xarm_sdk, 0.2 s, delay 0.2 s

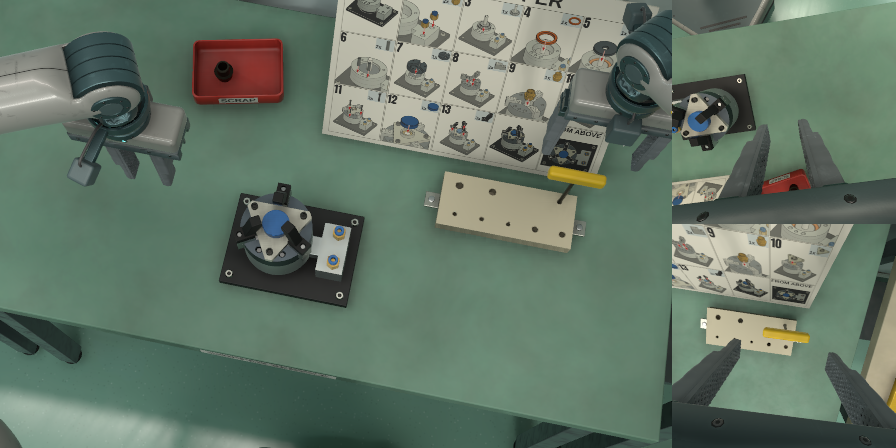R 636 -321 213, 0 0 -100, -7 -100 0, 105. L 530 239 228, 1 0 -100, 8 100 0, 36. Base. Camera 119 -40 1328, 32 3 -95, 13 -99 1
right.set_servo_cartesian([635.6, -321.0, 213.3, -179.8, -0.2, -4.0])
right.set_gripper_position(696)
left.set_servo_cartesian([529.8, 238.6, 227.8, -179.9, 0.4, 175.7])
left.set_gripper_position(237)
base.move(0.0, 0.0, 0.0)

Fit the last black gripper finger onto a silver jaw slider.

right.set_servo_cartesian([635.8, -321.6, 212.9, -179.8, -0.2, -4.0])
left.set_servo_cartesian([529.6, 241.5, 228.4, -180.3, 0.2, 175.7])
base.move(-0.1, 0.0, 0.0)
